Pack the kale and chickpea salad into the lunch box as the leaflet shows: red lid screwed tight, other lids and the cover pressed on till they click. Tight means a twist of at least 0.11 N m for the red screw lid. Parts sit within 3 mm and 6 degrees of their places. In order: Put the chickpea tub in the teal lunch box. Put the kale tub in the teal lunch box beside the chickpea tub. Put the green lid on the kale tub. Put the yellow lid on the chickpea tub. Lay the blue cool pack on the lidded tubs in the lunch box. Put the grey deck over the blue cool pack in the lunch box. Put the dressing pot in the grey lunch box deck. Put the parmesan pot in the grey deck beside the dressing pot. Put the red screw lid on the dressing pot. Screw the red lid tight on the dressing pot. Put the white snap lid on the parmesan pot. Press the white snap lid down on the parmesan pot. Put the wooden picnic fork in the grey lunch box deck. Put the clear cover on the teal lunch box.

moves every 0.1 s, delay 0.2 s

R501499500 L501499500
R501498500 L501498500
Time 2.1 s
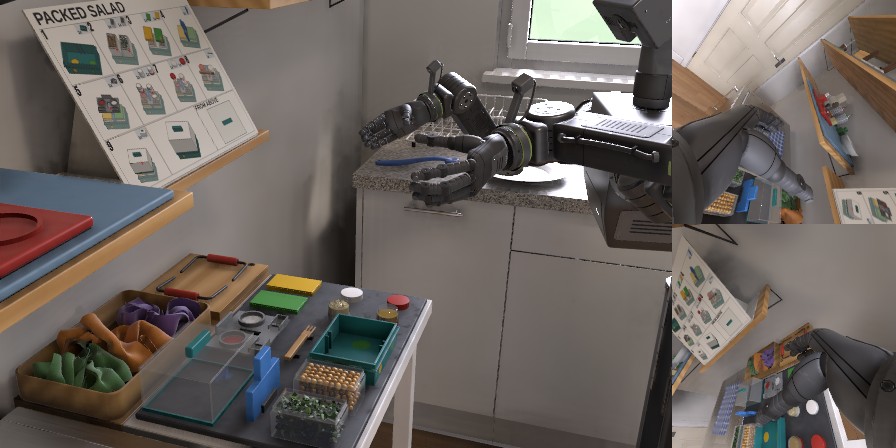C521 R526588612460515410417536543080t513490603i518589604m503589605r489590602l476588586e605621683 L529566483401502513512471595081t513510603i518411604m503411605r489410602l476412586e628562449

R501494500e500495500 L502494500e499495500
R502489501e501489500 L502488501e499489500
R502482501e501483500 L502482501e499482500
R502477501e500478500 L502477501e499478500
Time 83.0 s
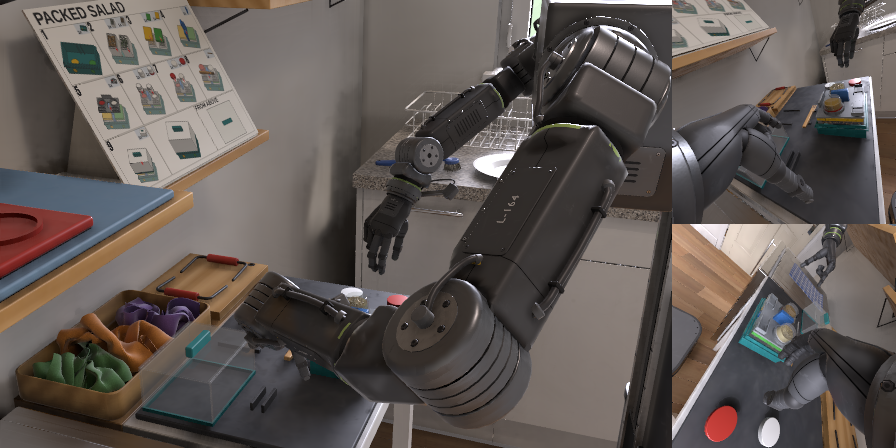C521 R526636559493600507447503416047t512509605i520569606m505569606r492534556l482532550e595555606 L486632474522592532543520412061t512511603i513411604m505463563r492466555l482467549e527577381

R513538524495486496500
R510540516497490497500
R506534508
R504522503500497499500
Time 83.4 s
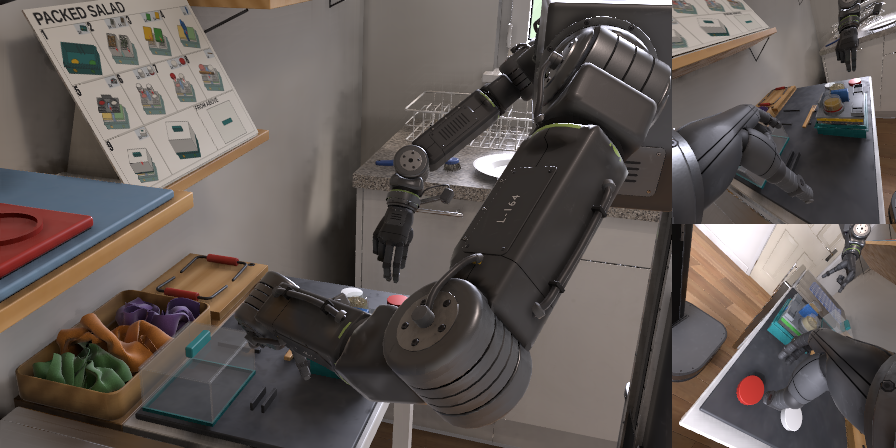C521 R531648569499600500464500407047t512509605i520569606m505569606r492534556l482532550e595557606 L486632474522592532543520412061t512511603i513411604m505463563r492466555l482467549e527577381

R502510500500499500500
hold
hold
hold
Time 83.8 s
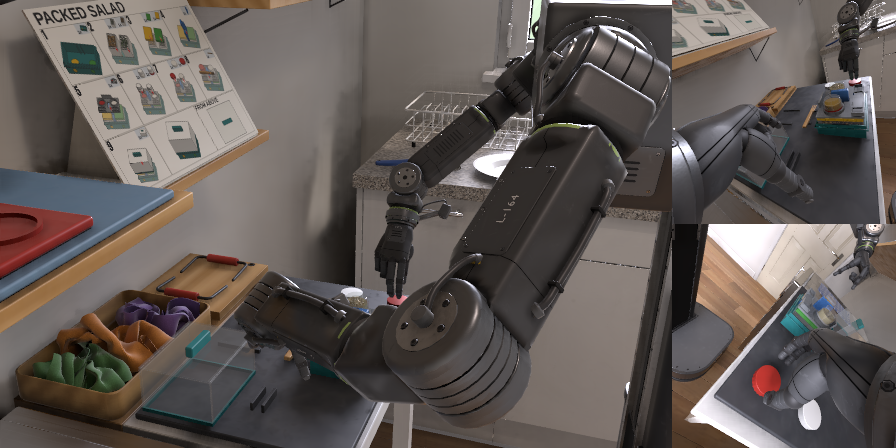C521 R532655571500600499468499405047t512509605i520569606m505569606r492534556l482532550e593564603 L486632474522592532543520412061t512511603i513411604m505463563r492466555l482467549e527577381

hold
R499507499501500500500t500497500i500503500m500503500
R499515499t500496500i500504500m500504500
R499519498
R500517499
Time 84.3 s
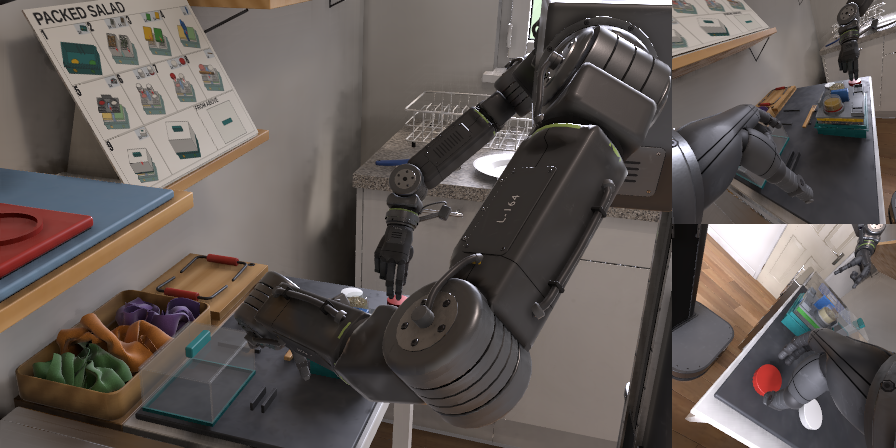C521 R532657571500600500468500405050t512508605i520571606m506570606r492534556l482532550e593564603 L486632474522592532543520412061t512511603i513411604m505463563r492466555l482467549e527577381

R501511499
hold
R501501500
hold
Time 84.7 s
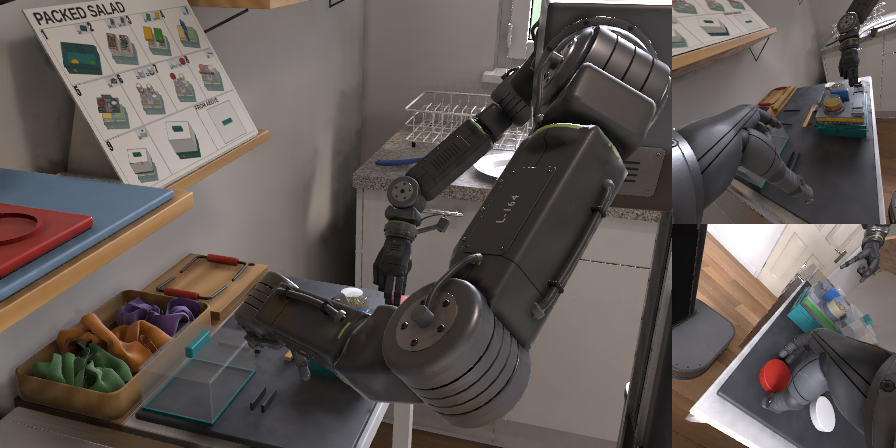C521 R532662570500600500468500405054t512506605i520573606m506573606r492534556l482532550e591569601 L486632474522592532543520412061t512511603i513411604m505463563r492466555l482467549e527577381

hold
Rt500503500i500499500m500497500 L503499502502498498500t500497501i499508502
Rt500505500i500496500m500495500 L504498506504495496500t500492501i499514501
Rm500495500 L507501510507491492500t500489501i500515501
Rt500504500i500496500m500494500 L509505514509488490500t500488500i500505500
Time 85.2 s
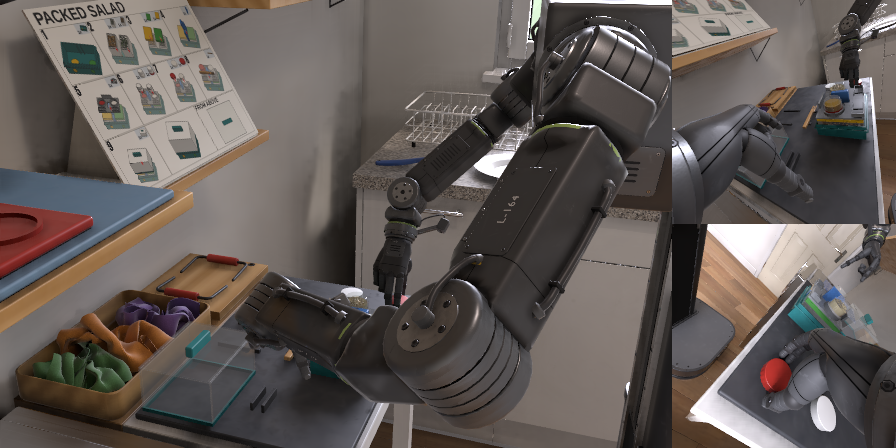C521 R532663570500600500468500405052t512507605i520573606m505571606r492534556l482532550e591569600 L487632474523591533545521413057t513509604i512415605m505463563r492466555l482467549e527577381

Rt500504500i500496500m500494500 L510507516511486488500t500494500i500501500e508511505
Rt500504500i500495500m500494500 L511508517512485488500t500494501i500508500m500500499
Rt500504500i500495500m500494500 L511508517512485487500t500497500i500502500
Rt500499500i500495500m500499500 L512509517512484487500t500493500i500504500
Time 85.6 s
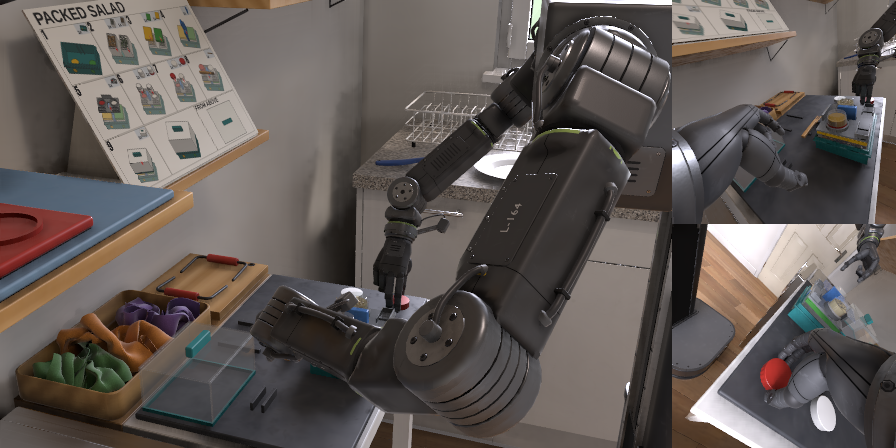C521 R532663571500600500468500405041t512512605i520567606m505564606r492534556l482532550e591569600 L489633480528584547560523423040t513497604i512425605m505463563r492466555l482467549e530580382

Ri500494500m500500499 L512508517511485487500t501487499i501509500m500500498r500500498l501500498
Rt500504499i500498499m500496498 L512508517511485487500t500501500i500498500m500500501r500500501l501500501
Rt501515498i499495499m500492498r500500498l500501499 L512508518512485487500m500500501r500500501
Rt502522496i499493498m499490497l500500498 L512509517512484487500r500500501l500500501
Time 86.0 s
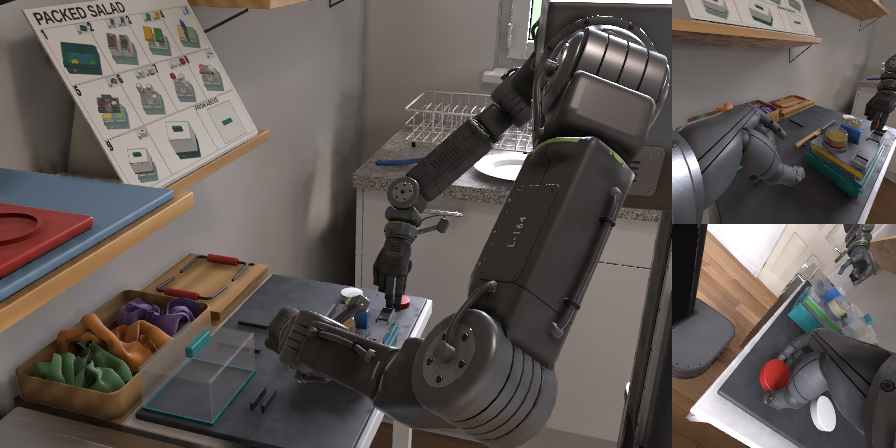C521 R532663570500600500468500405040t512510605i520562606m505563606r492534556l482532550e591569600 L493636487530571564576522439026t513487605i513434605m505463561r492466554l482467549e534585385

Ri499492498r500500497 L512509517512484488500
Rt501520496i499491498m500489497l501500498 L512509518511485488500
Ri499490498r500500498l501500498 L512509518511485487500
R501498499t501520496r500500498 L512509518511485487500
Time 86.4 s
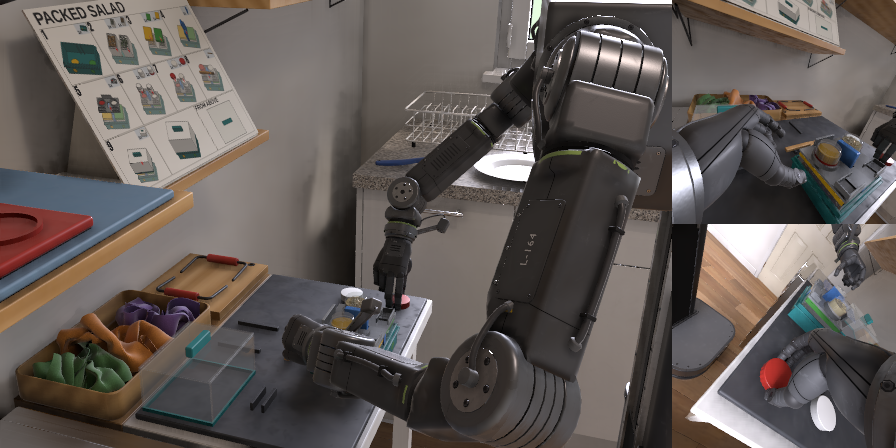C521 R532663571500600500468500405036t513513604i520562605m505561605r492534553l482533548e591569600 L497639494527555579589517458036t513494605i512427605m505463562r492466556l482467550e541592389

R501489499t501521496r500500498l500500498 L512508518512485487500
R500478498r499500498l500500498 L512508516511485488500
R498463495500498500500t501522495i499490498r499500498 L511506513509488491500
R496454489500496500500m499489496r500500498l500500498 L508505509506491493500
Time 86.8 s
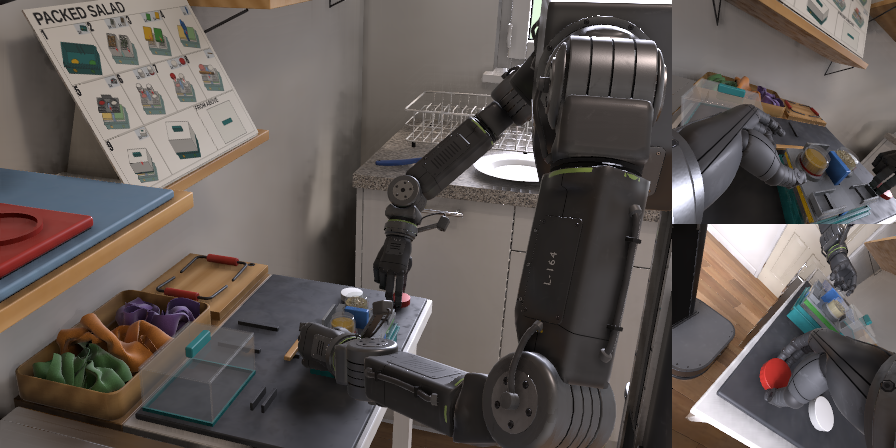C521 R532661570500600500468500405036t513513604i520562605m506561605r492533551l483533546e591568601 L501641501519540590597506477036t513494605i512427605m505463562r492466556l482467550e553601397

R491451479500492500500
R485454468500488500500e488488505
R480464458500483499500 L500500499
R477474452500481499500r499501499l500501500
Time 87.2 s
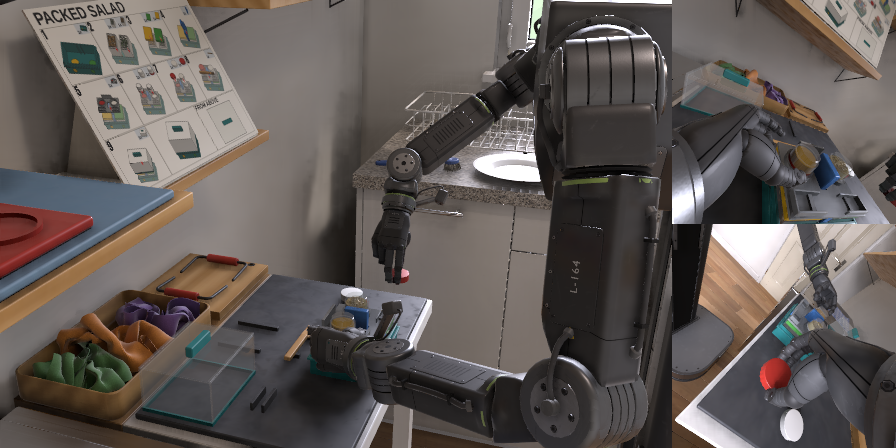C521 R530645566499600500474500403035t513513604i520562605m505561605r492533549l482533544e593560604 L503643505513532594599499487036t513494605i512427605m505463562r492466556l482467550e564605405

R476483449500479500500
R476488448500479500500
R476491447499479500500
R476492447499479500500r500501499l500501499
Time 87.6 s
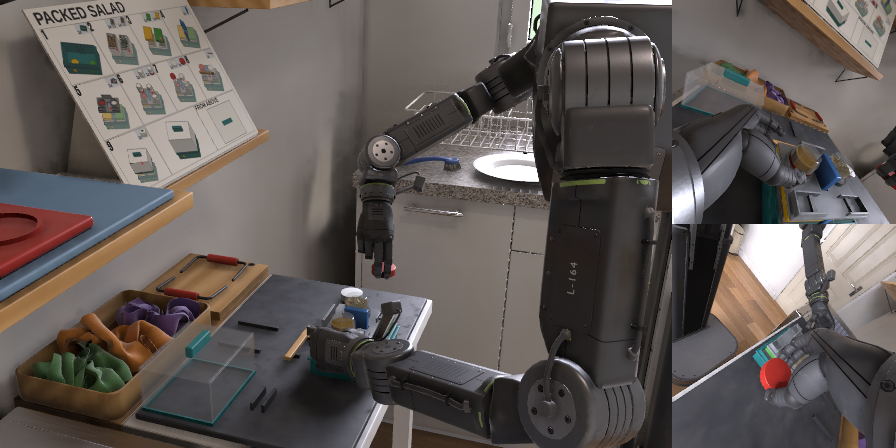C521 R521636549500600501498501400035t513513604i520562605m505561605r491534548l482534544e583564603 L503643505513532594599499487036t513494605i512427605m505463562r492466556l482467550e563605405

R475492447500479500500
R475492448500479500500e447513468
R476493449500480501500e444501468
R478495453500481501500e445492469
